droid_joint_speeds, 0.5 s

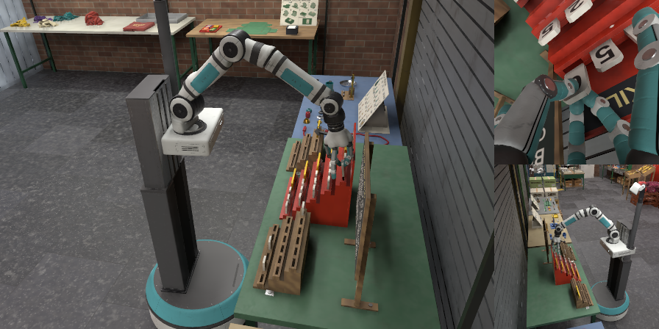R joints 13 36 86 3 45 -10, 704 -143 297, 22 -2 -97, 97 -8 23, 5, tips 0 -10 146, 89 -29 145, 6 9 146, -6 9 146, -90 -29 145. Torso joints 796. Base. Camera 569 -1501 1144, -15 83 -54, 99 15 -5

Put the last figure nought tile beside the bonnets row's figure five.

[0.01, 0.02, 0.00, 0.00, -0.02, -0.01, 1.00, 0.000, 0.000, 0.000, 0.000, 0.000, 0.000, 0.000, 0.000, 0.000, 0.000, 0.000, 0.000, 0.000, 0.000, 0.000, 0.000, 0.000, 0.000, 0.000]
